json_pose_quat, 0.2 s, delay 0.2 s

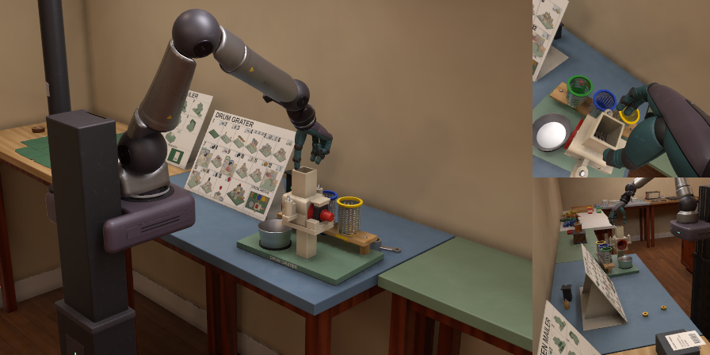R 485 -133 1175, -2 15 -99, 100 7 -1, 61, tips 15 9 125, 24 84 126, 6 85 126, -10 41 66, -21 39 59. Base. Camera -870 -1382 1759, 66 68 -32, 72 -69 0
{"arm": {"position": [0.485, -0.133, 1.175], "rotation": [0.059, -0.680, -0.729, -0.050], "gripper": 0.061, "thumb": [0.015, 0.009, 0.125], "index": [0.024, 0.084, 0.126], "middle": [0.006, 0.085, 0.126], "ring": [-0.010, 0.041, 0.066], "little": [-0.021, 0.039, 0.059]}, "base": [0.000, 0.000, 0.000]}

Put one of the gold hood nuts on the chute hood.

{"arm": {"position": [0.484, -0.133, 1.177], "gripper": 0.062, "thumb": [0.015, 0.005, 0.126], "index": [0.022, 0.090, 0.127], "middle": [0.005, 0.076, 0.124]}}
